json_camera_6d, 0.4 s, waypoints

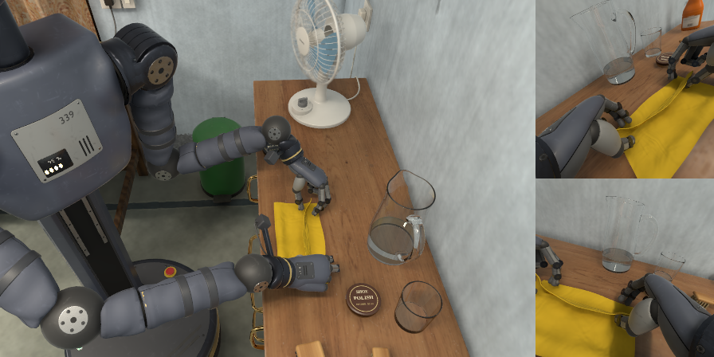R 113 205 948, 20 26 94, 98 -11 -18, 22, tips 15 28 124, 24 65 125, 6 66 125, -10 40 64, -21 39 58. L 107 76 1071, -5 87 49, -95 -18 24, 22, tips 15 -28 124, 25 -65 126, 7 -66 125, -10 -40 64, -21 -39 58. Camera 859, 0 -68 -74
{"right": {"position": [0.113, 0.205, 0.948], "rotation": [-0.058, -0.960, 0.275, 0.977, -0.111, -0.180], "gripper": 0.022, "thumb": [0.015, 0.028, 0.124], "index": [0.024, 0.065, 0.125], "middle": [0.006, 0.066, 0.125], "ring": [-0.010, 0.040, 0.064], "little": [-0.021, 0.039, 0.058]}, "left": {"position": [0.107, 0.076, 1.071], "rotation": [-0.296, 0.457, -0.839, -0.954, -0.184, 0.236], "gripper": 0.022, "thumb": [0.015, -0.028, 0.124], "index": [0.025, -0.065, 0.126], "middle": [0.007, -0.066, 0.125], "ring": [-0.010, -0.040, 0.064], "little": [-0.021, -0.039, 0.058]}}

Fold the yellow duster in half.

{"right": {"position": [0.145, 0.205, 0.945], "rotation": [-0.101, -0.952, 0.288, 0.953, -0.175, -0.247], "gripper": 0.025, "thumb": [0.015, 0.027, 0.124], "index": [0.024, 0.067, 0.125], "middle": [0.006, 0.067, 0.125], "ring": [-0.010, 0.040, 0.066], "little": [-0.021, 0.039, 0.059]}, "left": {"position": [0.139, 0.072, 1.073], "rotation": [-0.297, 0.455, -0.840, -0.954, -0.181, 0.239], "gripper": 0.025, "thumb": [0.015, -0.027, 0.124], "index": [0.023, -0.067, 0.125], "middle": [0.007, -0.067, 0.125], "ring": [-0.010, -0.040, 0.066], "little": [-0.021, -0.039, 0.059]}}
